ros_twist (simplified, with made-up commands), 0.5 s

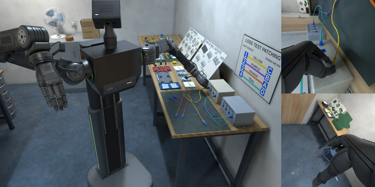R 358 -350 483, 0 0 -100, 100 0 0, 81, tips 13 -10 103, 18 89 104, 3 90 105, -11 90 102, -24 88 86. L 118 737 53, 37 61 -70, -87 49 -3, 1, tips 13 -29 105, 14 -47 106, 6 -38 54, -8 -36 48, -18 -34 44. Base. Camera 967 -453 836, -71 48 -52, 57 82 -1

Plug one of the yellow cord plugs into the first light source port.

right_twist: {linear: {x: 0.000, y: -0.001, z: 0.000}, angular: {x: 0.00, y: 0.00, z: 0.00}}
right_gripper: {position: 0.081}
right_thumb: {thumb_x: 0.000, thumb_y: 0.000, thumb_z: 0.000}
right_index: {index_x: 0.000, index_y: 0.000, index_z: 0.000}
right_middle: {middle_x: 0.000, middle_y: 0.000, middle_z: 0.000}
right_ring: {ring_x: 0.000, ring_y: 0.000, ring_z: 0.000}
right_little: {little_x: 0.000, little_y: 0.000, little_z: 0.000}
left_twist: {linear: {x: 0.003, y: 0.013, z: 0.002}, angular: {x: 0.00, y: 0.00, z: 0.00}}
left_gripper: {position: 0.000}
left_thumb: {thumb_x: 0.008, thumb_y: -0.041, thumb_z: -0.027}
left_index: {index_x: 0.011, index_y: 0.040, index_z: -0.032}
left_middle: {middle_x: 0.000, middle_y: 0.000, middle_z: 0.000}
left_ring: {ring_x: 0.000, ring_y: 0.000, ring_z: 0.000}
left_little: {little_x: 0.000, little_y: 0.000, little_z: 0.000}
cmd_vel: {linear: {x: 0.000, y: 0.000}, angular: {z: 0.000}}
